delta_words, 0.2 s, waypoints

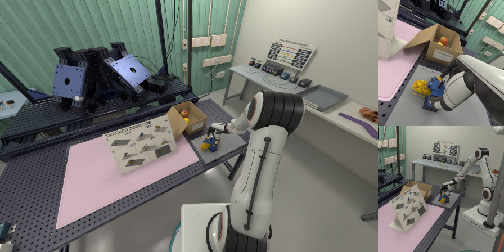R 172 756 615, -19 98 -6, -33 0 94, 51, tips 26 17 177, 21 116 178, 9 62 105, -14 58 94, -30 55 84. Base. Camera 848, 0 70 71, 100 0 0

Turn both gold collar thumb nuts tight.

R right 1 ccw 15 open 6t496495500i501505500m500500499r500501499l500500500 B500500499
